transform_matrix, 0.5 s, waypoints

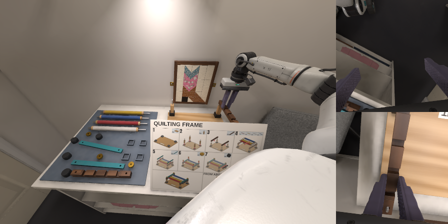R 385 -629 154, 2 -1 -100, 61 79 0, 21. L 318 361 203, 0 0 -100, 0 100 0, 128. Base. Head -34 40. Camera 138 -45 553, 63 -43 -64, -56 -83 0
right matrix: -0.790 0.613 0.016 0.385 0.613 0.790 -0.008 -0.629 -0.018 0.003 -1.000 0.154; gripper: 0.021
left matrix: -1.000 -0.001 0.002 0.318 -0.001 1.000 -0.003 0.361 -0.002 -0.003 -1.000 0.203; gripper: 0.128
base: 0.000 0.000 0.000
head: -0.600 0.700

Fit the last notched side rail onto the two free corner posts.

right matrix: -0.789 0.615 0.001 0.381 0.615 0.789 0.001 -0.630 -0.001 0.001 -1.000 0.140; gripper: 0.034
left matrix: -1.000 -0.005 0.000 0.321 -0.005 1.000 0.000 0.357 0.000 0.000 -1.000 0.203
head: -0.597 0.699
